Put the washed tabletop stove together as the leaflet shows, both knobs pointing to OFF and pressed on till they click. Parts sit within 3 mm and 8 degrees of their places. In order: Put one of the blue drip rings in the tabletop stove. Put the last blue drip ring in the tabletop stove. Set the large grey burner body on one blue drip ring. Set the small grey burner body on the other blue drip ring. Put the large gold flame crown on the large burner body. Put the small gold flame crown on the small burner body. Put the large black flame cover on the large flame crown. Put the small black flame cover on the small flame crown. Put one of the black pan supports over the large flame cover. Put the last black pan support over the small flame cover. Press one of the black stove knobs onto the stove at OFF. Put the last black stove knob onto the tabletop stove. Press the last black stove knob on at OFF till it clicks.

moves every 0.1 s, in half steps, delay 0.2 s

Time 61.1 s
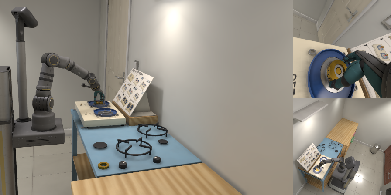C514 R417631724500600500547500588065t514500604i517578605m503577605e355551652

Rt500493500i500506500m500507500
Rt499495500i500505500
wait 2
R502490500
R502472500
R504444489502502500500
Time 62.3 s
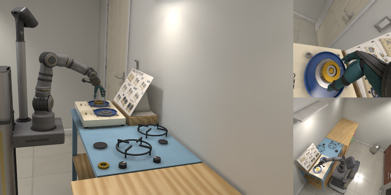C514 R419619719500600501550499587076t513495604i517584605m503584605e355550641

R623516390498532500500t499501500i500499500m500499500
R616518383500532500500
R603518369500530500500
R590518359500530500500e523508521
R576516351500528498500m500499500e522506513
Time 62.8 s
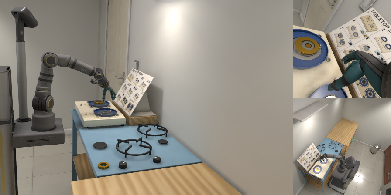C514 R442620695499600500568500573074t513496604i517582605m503583605e358551646

R563516345500530498500
R550516340500530498500t500501500i500499500
R538516336498530500500
R525516336498532500500t500503500m500499500
R513516334498532500500t500501500
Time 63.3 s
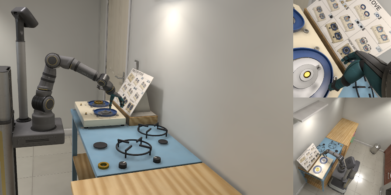C514 R456624663500600501582500557072t512497604i517581605m503582605e363552647

R501518334498534500500e516504487
R491518333500536500500e516504487
R479518337500538500500i500499500m500499500e514502486
R467518339500540500500e511500480
R455520341498544500500t500502500e507500479
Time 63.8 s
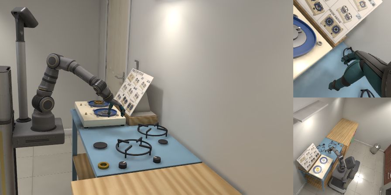C514 R457627629500600501593500536070t513498604i517581606m503581605e367553644

R446522344498546500500t500508501i500497501m500497501e507500479
R450524344498548500500t500502500i501500500m500499500
R464526342498550500500t500506500i500496500m500497500
R488526340498548500500t500498500i500503500m500500499
R510524339498544500500t500497500i500500499
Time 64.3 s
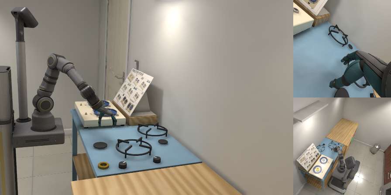C514 R447632595500600501600500504064t513502605i518579606m503579605e371553640

R526524338498540500500t500497499m501500500
R534524337498536500500m500500501e606578439
R536524339500534500500t500499500m500499501e593586423
R536522339500532500500t500500501i500499500m500499500e577592409
R537522343500530498500t500501500e557594396
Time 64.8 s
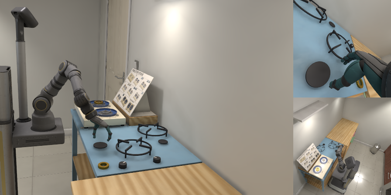C514 R450637561499600500596501473065t513501604i518578605m504579605e393567629

R535522347498526498500t500501500e538598389
R533520370498520498500
R525516399498514498500
R518510434498510498500
R511504468
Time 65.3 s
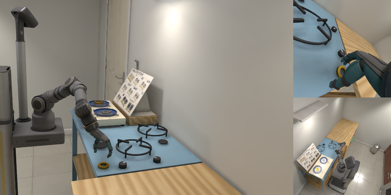C514 R456641529499600500589501455063t513501605i518577605m504577605e400586607

hold
hold
hold
hold
hold
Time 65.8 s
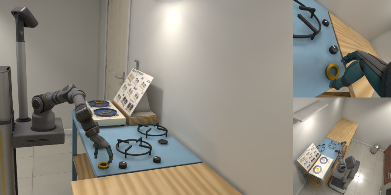C514 R457642523499600500588500452063t513501605i518577605m504577605e399590603

hold
R501498504
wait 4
R505516503
R507530503502498498500
R507540503
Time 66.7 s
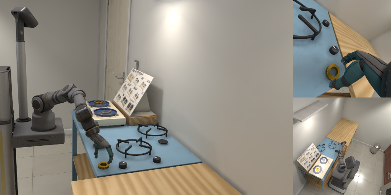C514 R457642523499600500588500452063t513501605i518577605m504577605e400589604

R504538501t500502500i500498500m500498500
R502528502t500504500i500495500
Rt500501500i500499500
hold
hold
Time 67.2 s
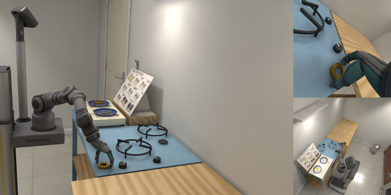C514 R458649524500600500588500453059t513503605i518574605m504576605e400592603

R500500502t500502500i500496500m500497500
Rt500504500i500494500m500495500
Rt500504500i500494500m500495500
Rt500504500i500494500m500495500
Rt500504500i500494500m500495500
Rt500504500m500495500
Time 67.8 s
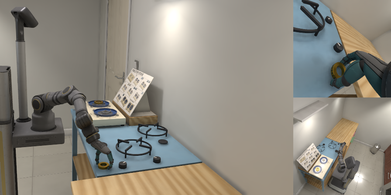C514 R458650524501600500588500453052t513506605i518570605m504572605e400592603

Rt500504500i500500501m500495500
Rt500499500i500501500m500495500
Rt500501500i500499500m499500500
Rt500507499i500495499m500499499
Rt501514499i500492499m500497499
Rt501516498i500490499m500495499
hold
Rt501516498i500489498m500494499
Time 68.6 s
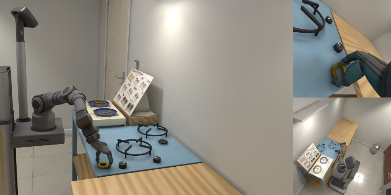C514 R458650524500600500588500453043t513510604i518566605m503566605e400592603

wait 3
R500500500
hold
hold
R498480502
R497460509
R495436535
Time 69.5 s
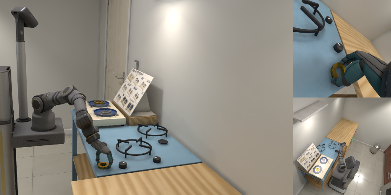C514 R458650524500600500588500453043t513510604i518565605m503566605e400592603

R491426570500502500500e502434577
R484438610500504500500
R481460637
R477478651500504502500
R476486658500506502500e456424632
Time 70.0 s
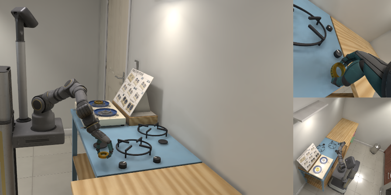C514 R457638536501600500588499452043t513510604i518565605m503566605e400578619

R476488660e444434626
R476488658502506502500e433444618
R478488657502506502500e424452611
R480490657502506502500e422468609
R496488656500506502500e434492611
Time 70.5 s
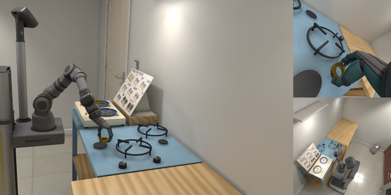C514 R452634568501600500586499449043t513510604i518565605m503566605e388563646

R514488656500506502500e449516615
R532486653500506502500e463538615
R540486654500506502500e470552610
R536486654502506500500e465558604
R524486656
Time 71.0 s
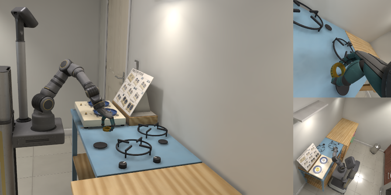C514 R454632601500600500583500445043t513510604i518565605m503566605e377566669

R508488657502504500500
R491488655500504500500
R473490652500506500500e420560573
R456488646e408560563
R432490636500504502500e394556551
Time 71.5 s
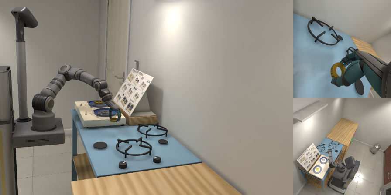C514 R457630634501600500581500442043t513510604i518565605m503566605e365578688

R416488626500504502500e386552538
R415488620e391548525
R429488614502504502500e409546516
R452492596
R473494573
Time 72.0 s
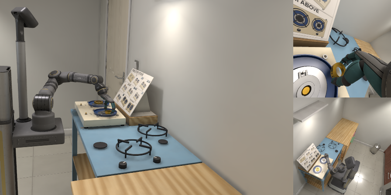C514 R442627662501600500579499439043t513510604i518565605m503566605e343590696

R488496542
R497498521
R501498506500500500500
R502500500
hold
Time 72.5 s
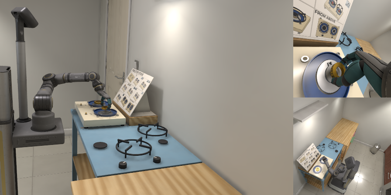C514 R437626674500600500579500438043t513510604i518565605m503566605e338593697

Rt500516498i498489499m501495500
hold
hold
R503498495
hold
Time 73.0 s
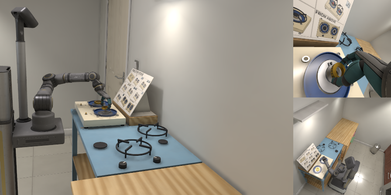C514 R437626675501600500579500438043t512510604i517565606m504566606e338593697

hold
hold
R502500498
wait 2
R502510500498500502500
R502520500496500503500
R502524500
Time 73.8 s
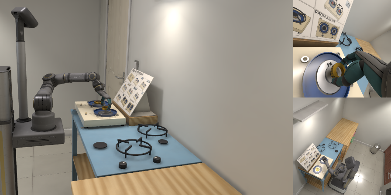C514 R438626674500600500579500438043t512510604i517565606m504566606e339593697

R502520500
R502516500
R502512500
R502508498
hold
